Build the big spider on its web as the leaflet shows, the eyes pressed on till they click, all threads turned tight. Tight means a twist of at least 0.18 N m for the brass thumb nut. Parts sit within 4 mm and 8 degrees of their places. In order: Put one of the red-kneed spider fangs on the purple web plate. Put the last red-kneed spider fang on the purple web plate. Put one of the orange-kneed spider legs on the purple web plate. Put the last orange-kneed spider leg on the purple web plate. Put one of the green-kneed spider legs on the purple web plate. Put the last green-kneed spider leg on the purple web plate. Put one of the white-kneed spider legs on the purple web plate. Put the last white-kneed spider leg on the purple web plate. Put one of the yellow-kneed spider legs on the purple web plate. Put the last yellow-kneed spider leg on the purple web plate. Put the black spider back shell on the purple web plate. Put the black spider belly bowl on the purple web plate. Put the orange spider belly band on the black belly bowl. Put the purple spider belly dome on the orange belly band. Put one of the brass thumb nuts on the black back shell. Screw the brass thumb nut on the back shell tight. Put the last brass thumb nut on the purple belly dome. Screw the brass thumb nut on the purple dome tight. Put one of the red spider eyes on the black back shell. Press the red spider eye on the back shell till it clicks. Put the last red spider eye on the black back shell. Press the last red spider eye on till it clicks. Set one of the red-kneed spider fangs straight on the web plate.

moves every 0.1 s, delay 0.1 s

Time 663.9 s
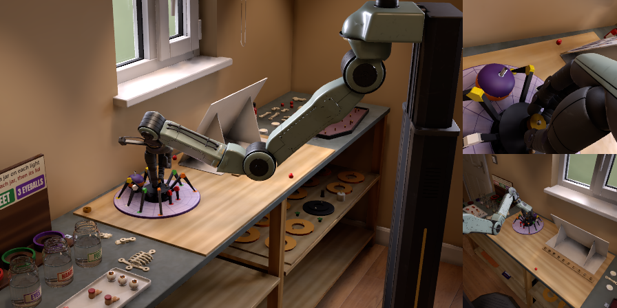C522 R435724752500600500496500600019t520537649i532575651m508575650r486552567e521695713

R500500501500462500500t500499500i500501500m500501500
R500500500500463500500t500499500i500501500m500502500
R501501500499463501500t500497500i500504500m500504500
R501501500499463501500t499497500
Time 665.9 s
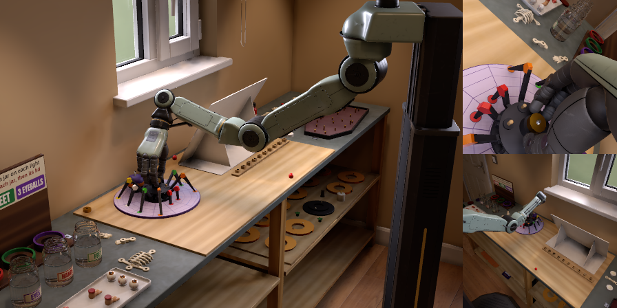C522 R435724753500600500471500404028t520532648i531579649m508579649r487548579e514678745

R500499500500478500500
R500500500500480500500i500497500m500496500
R500500500500483500500t500503500i500496500m500496500
R500499500500490500500m500501500
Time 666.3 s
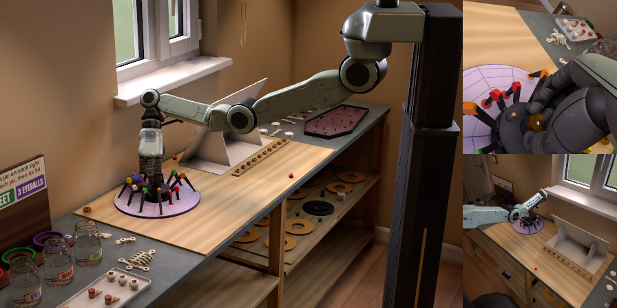C522 R435724753500600500502500400021t520535648i531576650m508575650r487548579e506664746

Rt500503500i500501500
Rt500501500i500499500m500498500
R500500500t500505499i499497499m500494499r500500497
R500500500500503500500t500504499r500500496
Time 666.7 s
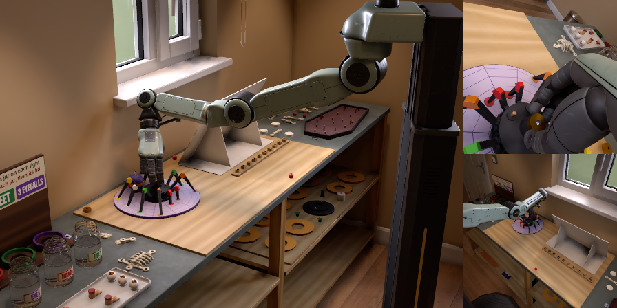C522 R435724753500600500504500400019t520537648i531575650m508575650r487548578e505662746

R500500500501511500500
R500500501500519500500t500506498i500497499r500500497
R500500501500522500500t501507498i500496499m499495498r500500497
R500500501500524500500t501508498m499494497r500500497
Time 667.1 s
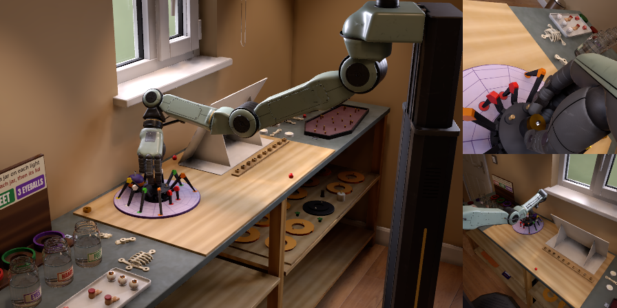C522 R435724753500600500481500402019t519537648i531575650m508575650r487548574e512674745

R500500501500528500500t501509498i499495499m500492497r500501497
R500500500500532500500t501510497i499494498r500501497
R500500500500535500500r500501497
R501501501500536500500i499495499m499492497r500501497
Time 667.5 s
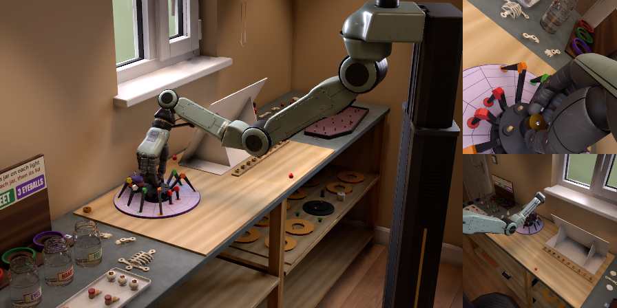C522 R435724753501600500438500421018t519537648i531574649m509574650r487549570e523689741

R501501500500537500500
R500500500501537500500
R500500500501537500500r500502499
R500501500500537500500
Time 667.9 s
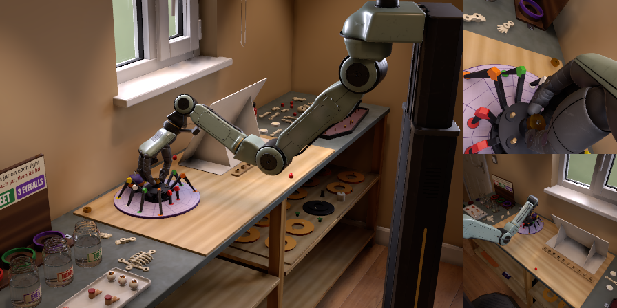C522 R435724752500600500406500467018t520537648i531574650m508574650r487551568e533700733

R500501500500537500500
R500500500501537500500
R500500500501537500500
R500501500501538499500
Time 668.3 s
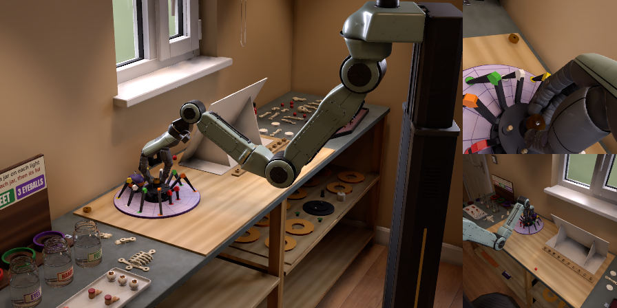C522 R435724752500600499404500530018t520537648i531574650m508573650r487552568e538706725

R500501500500537499500
R500500500500537500500
R500500500501537500500
R500500499501537499500
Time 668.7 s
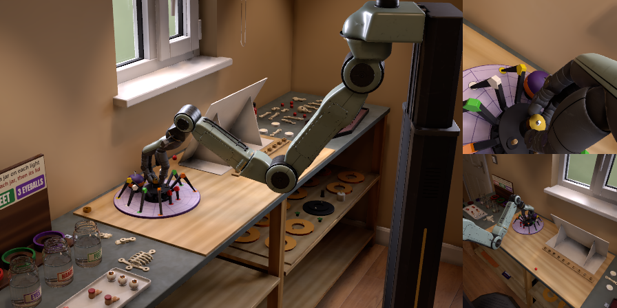C522 R435724752499600499430500572018t520537648i531574650m508574650r487552568e535705718

R500500499500537499500
R500500500500537499500
R500500500500537499500
R500500500500538499500
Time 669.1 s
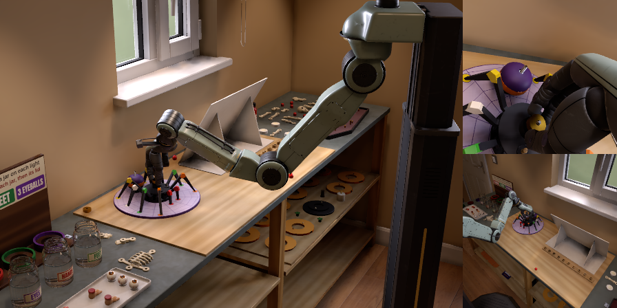C522 R435724752499600499480501598017t519537648i531574650m508573650r487552568e525699714

R500500500500537499500
R500499500501525500500t501507499i499497499m500496498
R500500500500496500500t500501500i500499500m500499500
R500500500499472500500t500499500i500501500m500501500
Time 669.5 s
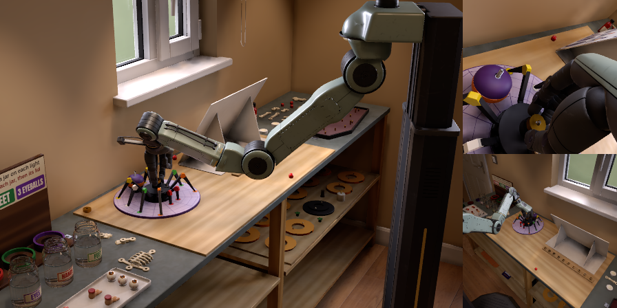C522 R435724752500600500509500600018t519537648i531574650m508574650r487552568e518693713

R501500500500464500500
R500500500500462500500t500499500i500501500m500501500
R500500500500462500500t500499500i500501500m500502500
R500500500500463501500t500498500i500502500m500503500
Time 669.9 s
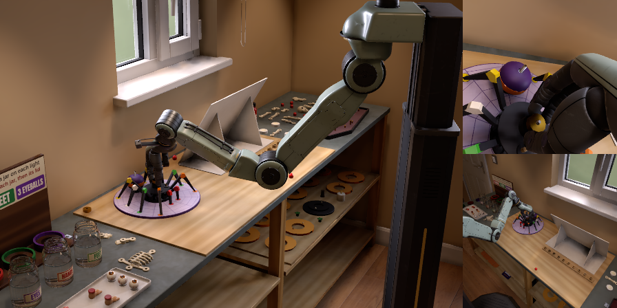C522 R435724752501600500454500589022t520535648i531576650m508575650r487552568e530702715

R501500500499463501500
R501500501499463500500m500501500
R500500502500463500500t500501500i500502500m500501500r500499502
R500500501499463501500t500501500m500502500r500498504
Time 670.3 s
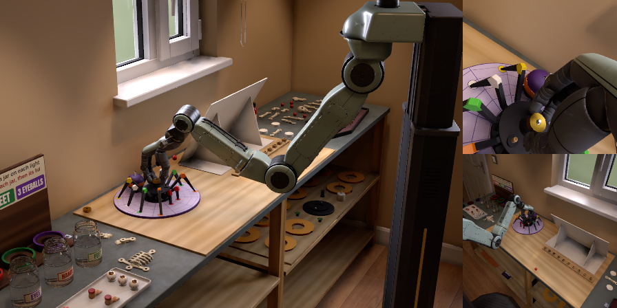C522 R435724752501600500414501550025t520533648i531578650m508578650r487552568e537706721

R500500501499463501500t500500501r500497507
R500500501499463500500t500499500r500498508
R500500501499463500500t500499500r500499506
R500500501499463500500r500500504
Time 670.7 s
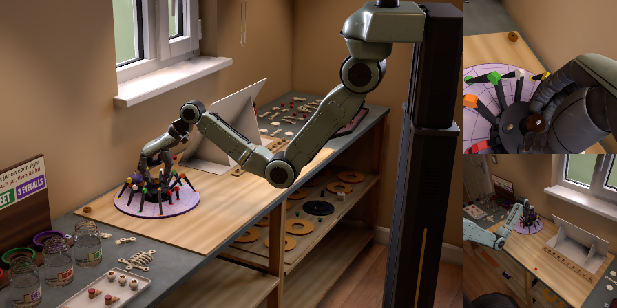C522 R435724752500600501400500496027t520533648i531579650m508579650r487549577e536704728

R500500501499462500500r500500503
R500500501499463500500
R500500500499463499500
R500499500499463499500
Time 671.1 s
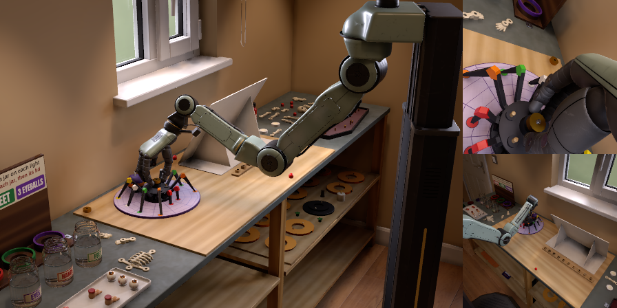C522 R435725753500600501423501437027t520533648i531579650m508579650r487549580e529696737

R499499501499463499500
R500500501499464499500
R500499500499466500500
R500499499500469500500t500501500i500498500m500498500
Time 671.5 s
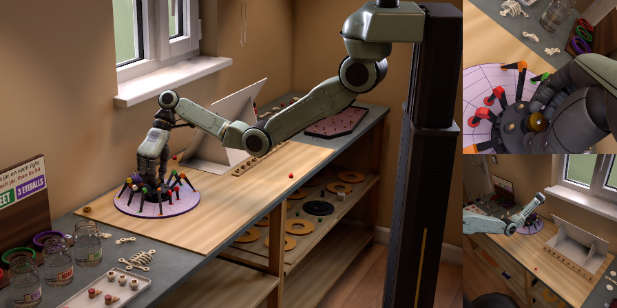C522 R435725753500600500460500408027t520533648i531579650m508579650r487549580e517682744

R500499500500473500500t500504500i500495500m500494500
R500499500500477500500i500494500
R499499500500479500500t500504501i499494500m500494500
R499499500500483500500t500499500i499498499m500499499
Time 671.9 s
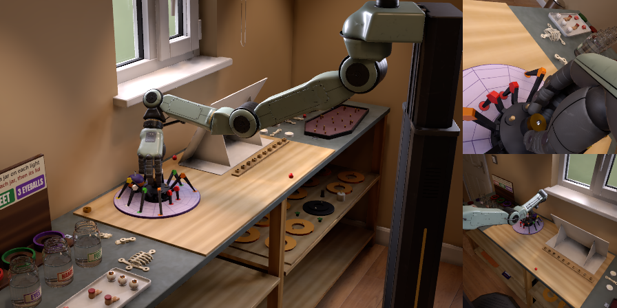C522 R435725753500600500497500400020t520536649i531575651m508574651r487549580e507667746

R500499500500491500500t500503499i499497499m500498499r500500499
Rt500509497i499495498m500496498r500500496
hold
Ri499494499r500500496
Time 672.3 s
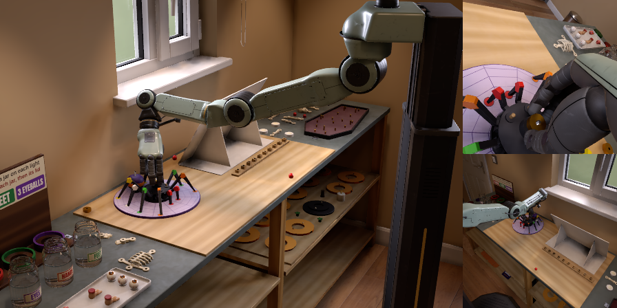C522 R435724753500600500505500400018t520537648i531575650m508574650r487549576e505662746

Rr500500497
R500499501501504500500t501508498m500495498r500500497
R500500501501512500500t501509498i499494498r500500497
R501500501500518500500r500501497
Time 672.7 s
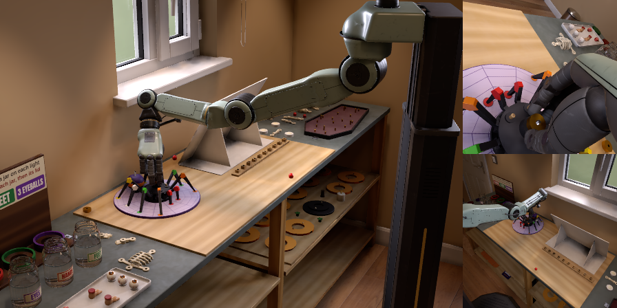C522 R435724753500600500497500400018t519537648i531574650m508574650r487549573e507667746

R501500501500521500500t501511497i499493498m500494498r500501497
R500500501500524500500m500493497r500501497
R500500501500529500500t502511497r500501497
R500500500500532500500
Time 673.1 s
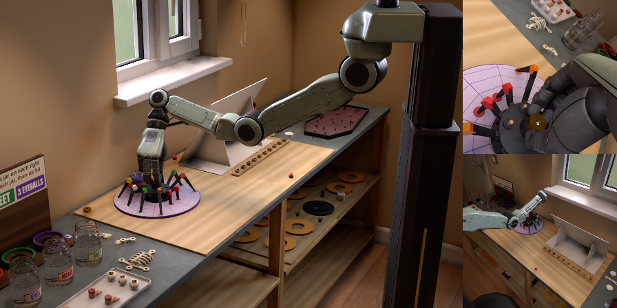C522 R435724753501600500461500408017t519538648i531574650m508574650r487550569e517681744

R501500501500535500500r500502499
R501500501500538501500
R501500500501539500500
R500500500501540500500
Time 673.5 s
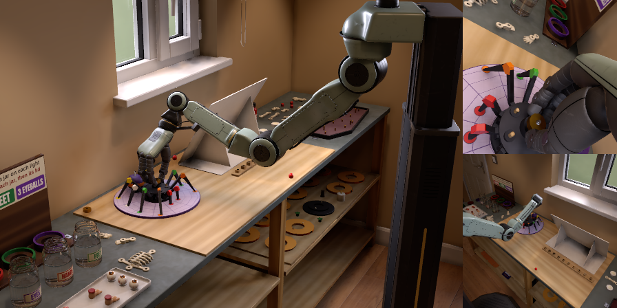C522 R435724753501600500418500442018t519538648i531574650m508575650r487552568e528696738

R500500500501540500500
R501500500501540500500
R501500500500539500500
R500500500500538500500
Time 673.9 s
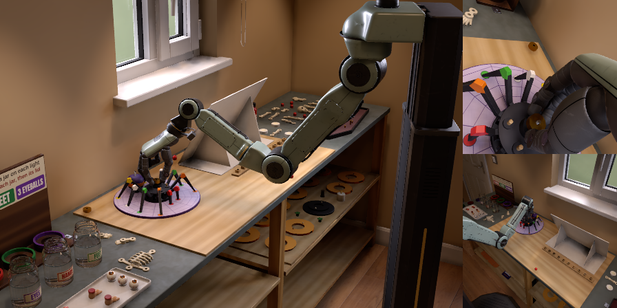C522 R435724752500600499400500499017t519538648i531574650m508574650r487552568e536704728

R500500500501538500500
R500500499501538500500
R500500499501538500500
R500500500501538499500
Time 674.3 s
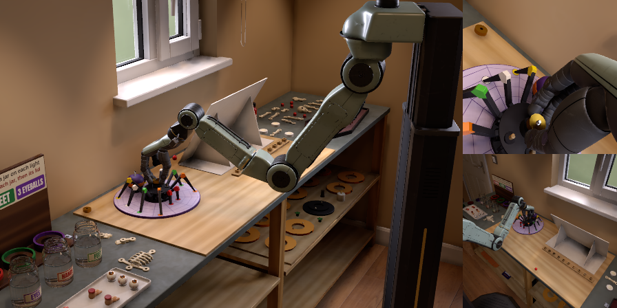C522 R435724752499600499416500554017t519537648i531574650m508574650r487552568e537706720

R500500500500539499500
R500500499500539499500t503511497
R500499500501519499500t501505499i499497499m500497499
R501500500501486499500t501500500i500501500m500499500
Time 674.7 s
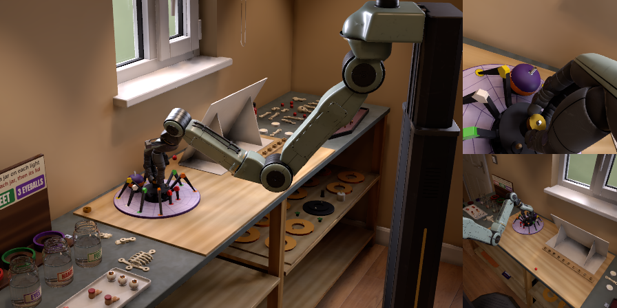C522 R435725752500600500450500587018t519537648i531573650m508574650r487552568e531703716

R501500501500466500500t500499500m500501500
R501500501499461500500i500501500
R500500500499461500500t499499500m500502500
R499500500499461500500t499499500i500501500m500502500
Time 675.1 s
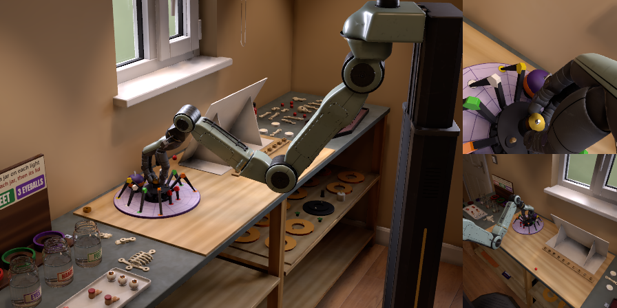C522 R435725752501600500409501542022t519535649i531576651m508576650r487552568e537706721

R500500500499462501500t499497500i500502500m500503500
R500500501499462501500t499496500i500504500m500503500
R500500501499469501500t500497500m500503500r500499502
R500499501499484501500t501500500r500498506
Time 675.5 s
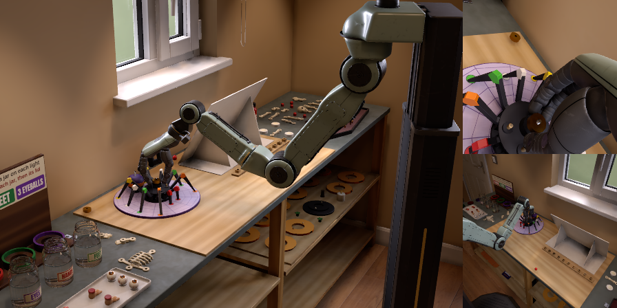C522 R435724753500600500400500495029t519532649i531580651m508579650r487551569e536704728

Rr500499506
Ri500500499r500499506
R500500499500500500500r500498505
R500500500500497500500r500498505
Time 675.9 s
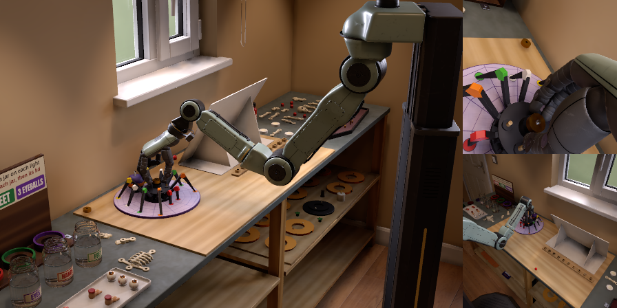C522 R435724752500600500400500493028t520533649i531580650m508580650r487549577e536704729

R500500500500491500500
R500499500500490500500t500503500i500497500m500496499r500500502
R500499500500494500500t500506500i500494500m500493499
Rt500509500i500491500m500490500
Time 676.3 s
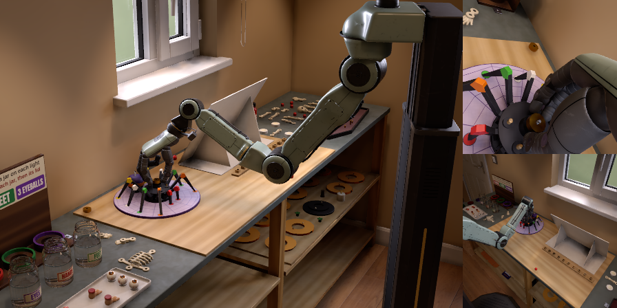C522 R435724753500600500402500482023t520535649i531577650m508576650r487549579e535703731

Rt500509500m500496500
Rt500505498i499498499
Rt502522492i498491497m499491495r500500497
Rt504536484i497484493m499483491r500500496
Rt505541481i496480492m499480490
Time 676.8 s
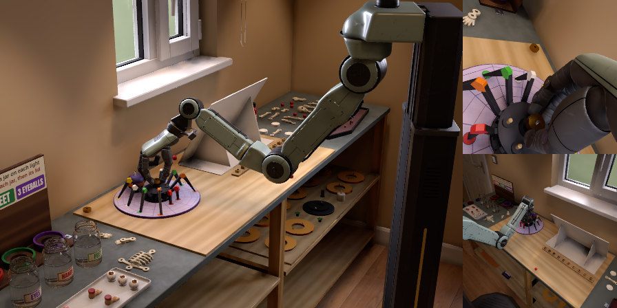C522 R435724753500600500402500482016t520539648i531574650m508574650r487549577e535703731

Rt504536484i497482493m499481491r500500497
Rt503531488i497485495m499483493r500500497
Rr500500497
Rt503529489i497486495m499484493r500501497
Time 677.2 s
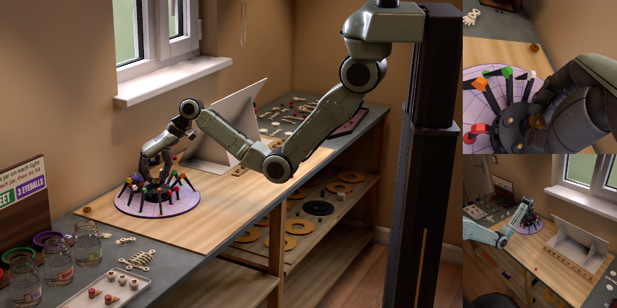C522 R435724753500600500402500482016t519539648i531573650m508574650r487549574e535703731

Rr500501497
Rr500501497
R500500500500504499500r500501497
R500500500500511499500
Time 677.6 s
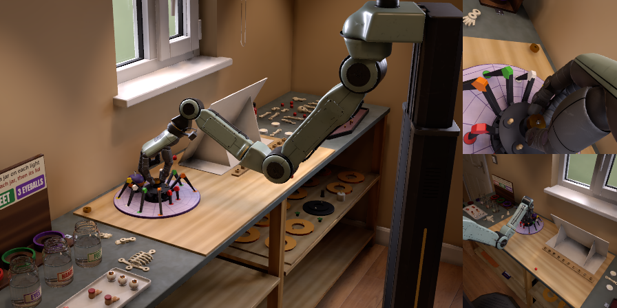C522 R435724752500600500401500485015t519539648i531573650m507574650r487550569e535703730

R500500500500516500500r500501498
R500500500500518500500r499501499
R500500500500519500500
R500500500500520500500
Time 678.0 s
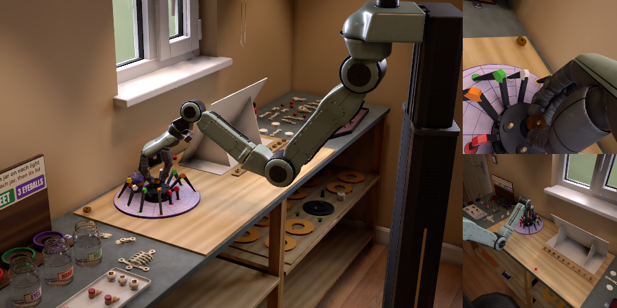C522 R435724752500600499400500507015t516539648i531572649m507574650r486551568e538706726

R500500500500520499500t508529489
R500500500501520499500
R500500500501521499500
R500500500500521500500
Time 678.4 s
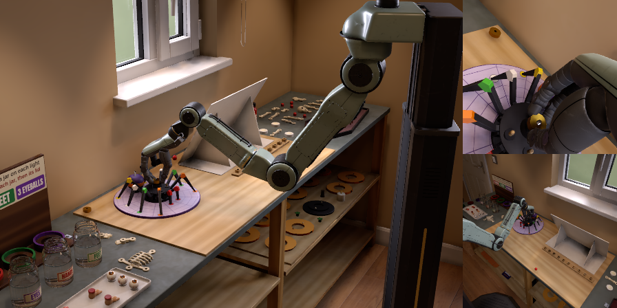C522 R435724752500600500407500537015t516539648i531572649m507574650r486551568e538707722

R500500500500517500500
Rt509531488i497486495m500482491
hold
Rt510535485i496484494m500481490
